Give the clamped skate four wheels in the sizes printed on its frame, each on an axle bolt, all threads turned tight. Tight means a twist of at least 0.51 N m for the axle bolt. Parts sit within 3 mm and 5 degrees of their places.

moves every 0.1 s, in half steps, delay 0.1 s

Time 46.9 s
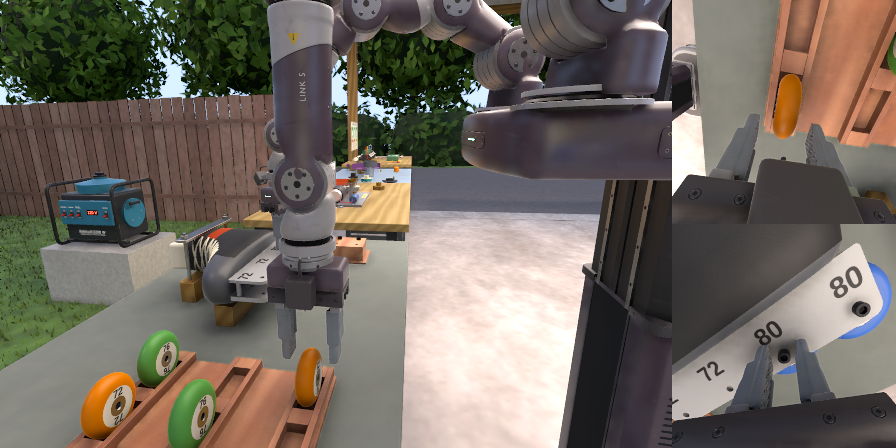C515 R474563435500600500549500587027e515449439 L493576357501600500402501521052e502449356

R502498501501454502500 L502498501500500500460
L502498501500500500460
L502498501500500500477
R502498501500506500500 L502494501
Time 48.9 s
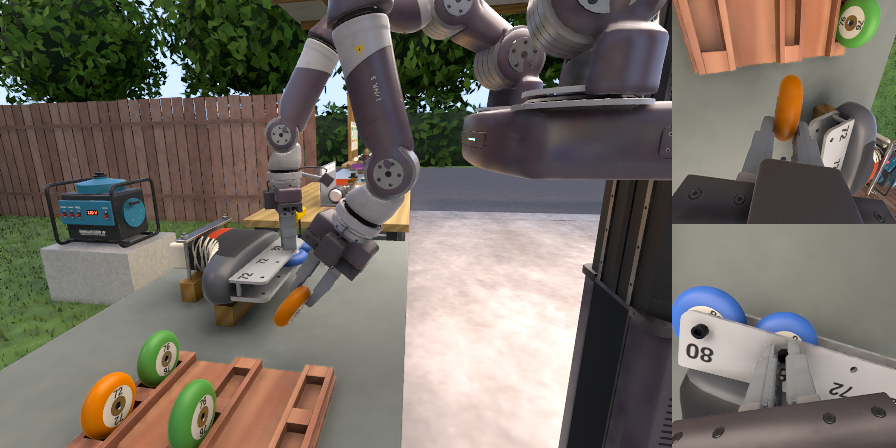C515 R474563435500600500519500402011e515449439 L488564379443580519427440534023e513449371

R502498501500624500500 L508504546522518539500
R501498502500624500500 L509504545522520537500
R501498502500624500500 L513504544524522537500
R502498501500622500500 L515504543526522536500
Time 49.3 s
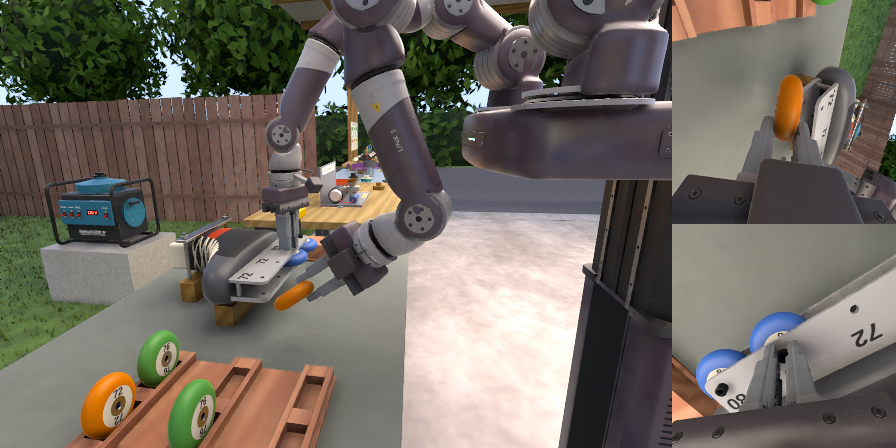C515 R474563435500600500436499423011e515449439 L489566389427558537451419531023e515465374

R502498501500622500500 L515504543527522534500
R502498501500624500500 L517504543526524532500
R502498501500624500500 L518504540528526529500
R502498501500624500500e498502501 L519504542529528527500e516576470
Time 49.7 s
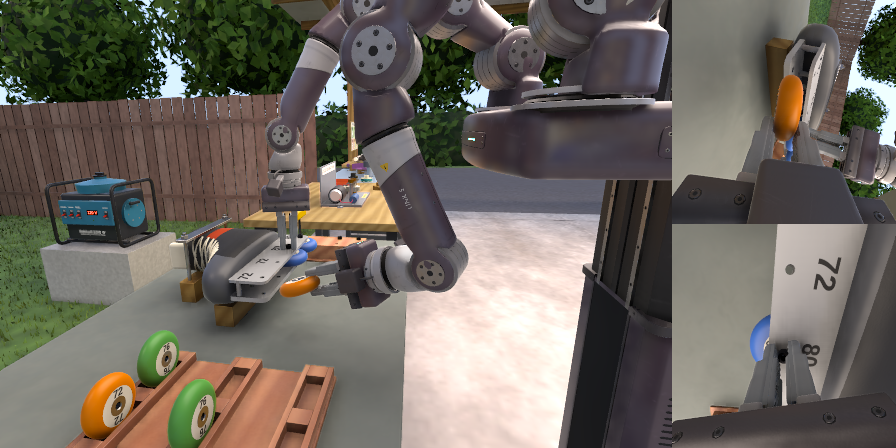C515 R474563435499600500400499501011e516449439 L491567398424531557476405520023e517483371

R503498503500624500500e491496498 L518506547528528523500e519572480
R503498503500620500500 L516508552525528520500
R503498503500604500500 L507504550517522514500
R502498501500580500500 L500504542508514506500
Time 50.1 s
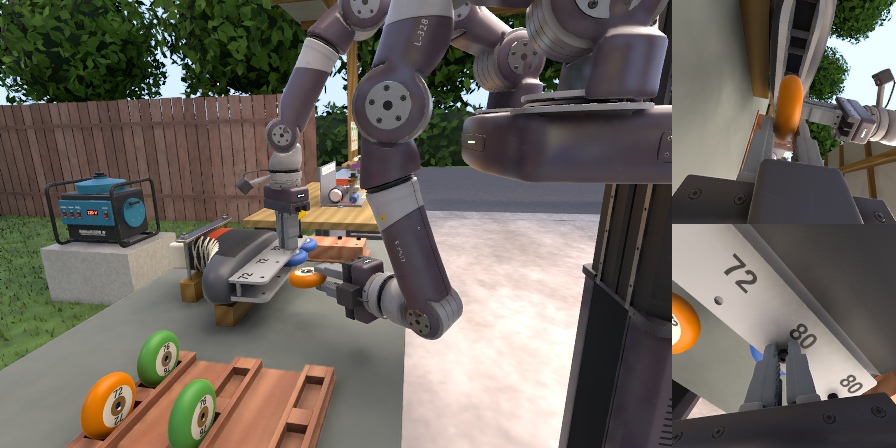C515 R474563435499600500437499578011e515448439 L494568407433506574495400504023e520497368

R502498501500546500500 L499502525502508501500
hold
hold
R502498501500500500500
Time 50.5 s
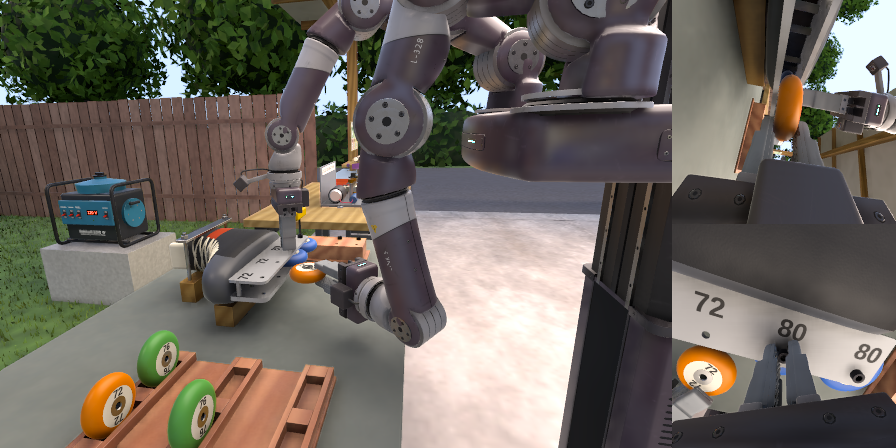C515 R474563435499600500470499595011e515448439 L493569413438501579498400500023e520500370

hold
R502498501500500500515
hold
hold
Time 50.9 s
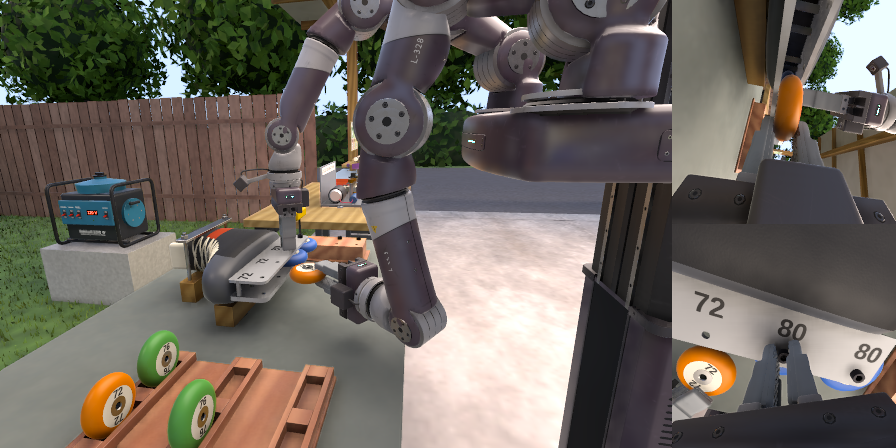C515 R474563435499600500470500595026e515448439 L493569413438501579498400500023e520500370

hold
R502498499500496500500
R502498499500472500500
R502498501500442500500
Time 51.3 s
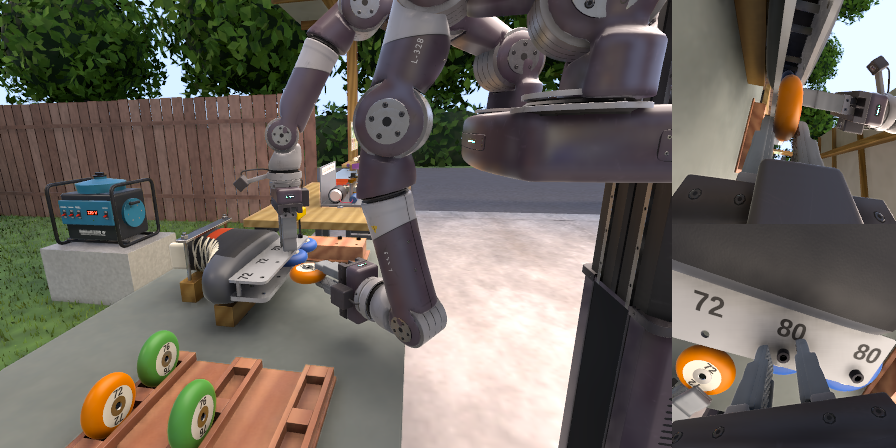C515 R474563435499600500467500594026e514448439 L493569413438501579498400500023e520500370

R504498501500412500500
R504498499500390500500
R502498499500380500500
R502498499500376500500
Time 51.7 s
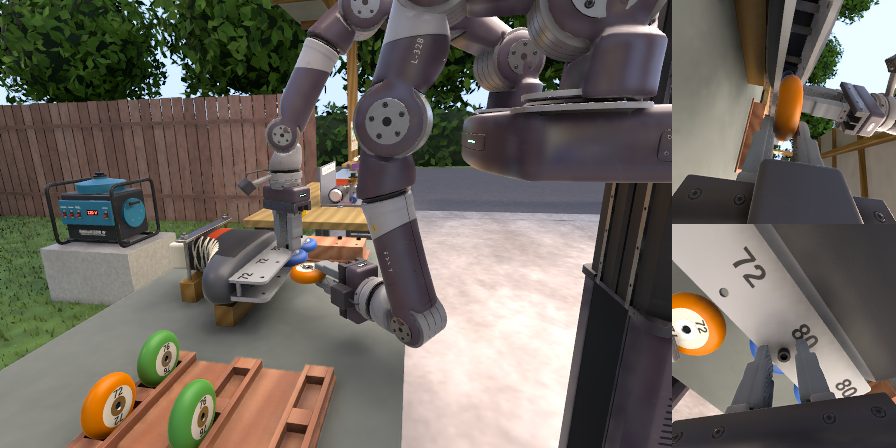C515 R474563435499600500416499554026e515448439 L493569413438501579498400500023e520500370

R502498501500376500500
R502498499500376500500
R502498499500378500500
R502498499500376500500
